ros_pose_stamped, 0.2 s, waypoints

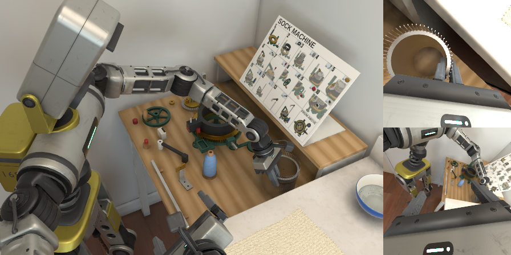R 357 -238 469, -34 81 -48, 66 57 49, 110. L 634 170 85, 42 -26 -87, -50 -87 2, 11. Base. Camera 403 -599 1061, -5 72 -69, 100 7 0
right_pose: {position: {x: 0.3569, y: -0.2380, z: 0.4690}, orientation: {x: -0.247, y: -0.824, z: -0.393, w: 0.324}}
right_gripper: {position: 0.1100}
left_pose: {position: {x: 0.6339, y: 0.1703, z: 0.0853}, orientation: {x: 0.935, y: -0.247, z: 0.245, w: 0.073}}
left_gripper: {position: 0.0106}
base: {forward: 0.0000, left: 0.0000, turn_left: 0.000}

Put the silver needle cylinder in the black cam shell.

right_pose: {position: {x: 0.3559, y: -0.2385, z: 0.4687}, orientation: {x: -0.247, y: -0.824, z: -0.393, w: 0.323}}
left_pose: {position: {x: 0.6202, y: 0.1766, z: 0.1180}, orientation: {x: 0.939, y: -0.236, z: 0.242, w: 0.057}}
left_gripper: {position: 0.0000}
base: {forward: 0.0001, left: 0.0000, turn_left: 0.000}
